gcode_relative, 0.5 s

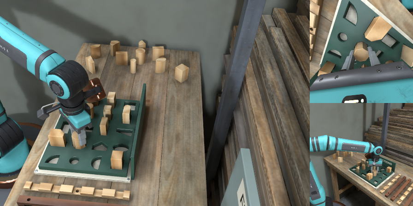R 466 -219 59, 0 0 -100, -67 74 0, 38. Camera 695 -863 791, 0 75 -67, 100 3 4

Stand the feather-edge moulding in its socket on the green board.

G91 G1 X-0.2 Y-0.4 Z4.7 A0.0 B0.0 C0.0 S52.7
